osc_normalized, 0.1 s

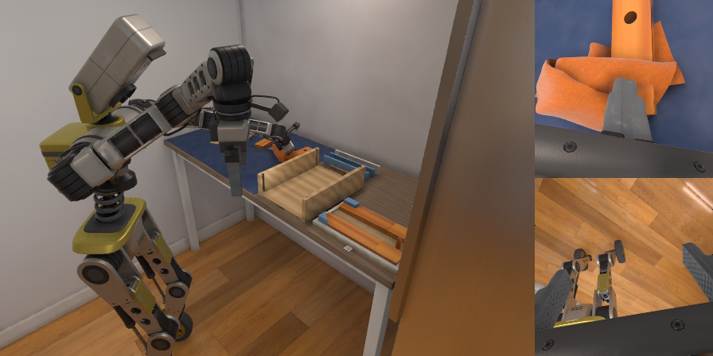R 453 -327 427, 0 0 -100, 0 -100 0, 110. L 600 546 68, 30 66 -69, 44 -74 -51, 0. Base. Camera 527 -902 748, -3 87 -50, 100 1 -4

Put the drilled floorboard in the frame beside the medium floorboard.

[0.000, 0.000, 0.000, 0.000, 0.000, 0.000, -1.00, 0.011, 0.023, -0.034, 0.000, 0.000, 0.007, 1.00, 0.000, 0.000, 0.000]
